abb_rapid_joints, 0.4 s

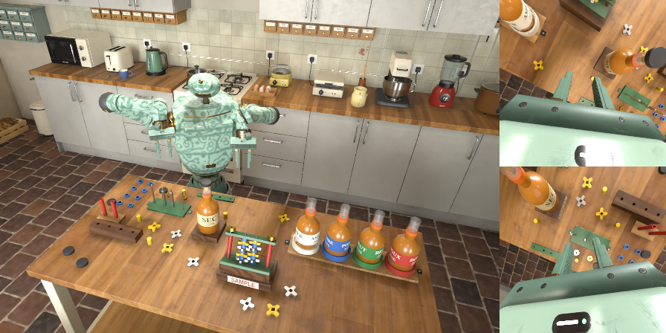R joints -9 126 50 119 139 -93 -99, 473 -270 316, 39 -1 -92, 1 -100 2, 38. L joints 123 10 -82 60 -127 110 -1, 656 42 317, 37 -11 -92, -29 -96 0, 38. Torso joints 225. Base. Camera 1825 -333 1106, -79 27 -54, 32 95 2
T_ROB_R: MoveAbsJ [-8.9,126.4,49.8,118.9,138.8,-93.0,-99.3], vmax, fine, tool0;
T_ROB_R: g_MoveTo 37.6;
T_ROB_L: MoveAbsJ [122.9,9.9,-82.4,60.2,-126.8,109.9,-1.2], vmax, fine, tool0;
T_ROB_L: g_MoveTo 38.1;
Set_torso [225.1];
Set_base [0.0,0.0,0.0];

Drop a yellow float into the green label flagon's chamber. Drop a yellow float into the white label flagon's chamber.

T_ROB_L: MoveAbsJ [122.9,9.9,-82.4,60.3,-126.8,110.0,-1.2], vmax, fine, tool0;
Set_base [-13.5,-29.9,0.6];
